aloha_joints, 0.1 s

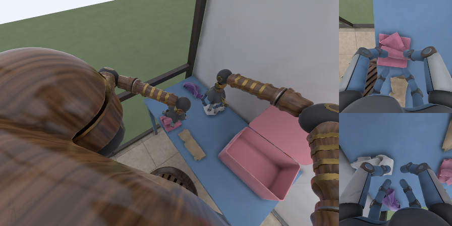R joints 7 80 -106 74 85 -72 -34, 707 96 929, 0 0 -100, -22 98 0, 44, tips 0 -32 179, 32 0 179, 0 31 179, -32 0 178. L joints 62 68 -120 130 42 -98 -80, 477 279 901, 13 29 -95, 90 37 24, 64, tips 0 42 178, 42 0 178, 0 -42 178, -42 0 179. Torso joints 459. Base. Head 35 58. Camera 95 42 1684, 43 30 -85, 57 -82 0
[1.081, 1.184, -2.097, 2.263, 0.730, -1.707, -1.397, 0.33, 0.000, 0.042, 0.178, 0.042, 0.000, 0.178, 0.000, -0.042, 0.178, -0.042, 0.000, 0.179, 0.124, 1.399, -1.845, 1.283, 1.475, -1.260, -0.595, 0.22, 0.000, -0.032, 0.179, 0.032, 0.000, 0.179, 0.000, 0.031, 0.179, -0.032, 0.000, 0.178, 0.459, 0.000, 0.000, 0.000, 0.612, 1.012]

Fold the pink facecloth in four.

[1.177, 1.189, -2.047, 2.222, 0.812, -1.625, -1.437, 0.35, 0.000, 0.044, 0.178, 0.044, 0.000, 0.178, 0.000, -0.044, 0.178, -0.044, 0.000, 0.179, 0.125, 1.399, -1.845, 1.283, 1.475, -1.260, -0.597, 0.22, 0.000, -0.032, 0.179, 0.032, 0.000, 0.179, 0.000, 0.031, 0.179, -0.032, 0.000, 0.178, 0.459, 0.000, 0.000, 0.000, 0.611, 1.012]
